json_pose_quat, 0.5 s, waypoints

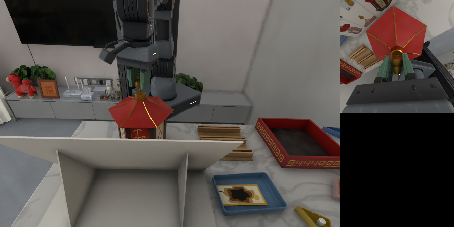R 336 -322 251, 0 0 -100, -89 -45 0, 27. Base. Camera 744 -574 462, -61 56 -56, 66 75 4
{"arm": {"position": [0.336, -0.322, 0.251], "rotation": [0.002, 0.852, -0.524, 0.000], "gripper": 0.027}, "base": [0.000, 0.000, 0.000]}

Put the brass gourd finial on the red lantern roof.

{"arm": {"position": [0.335, -0.322, 0.235], "rotation": [-0.002, 0.817, -0.577, 0.001], "gripper": 0.018}, "base": [0.001, 0.000, 0.001]}
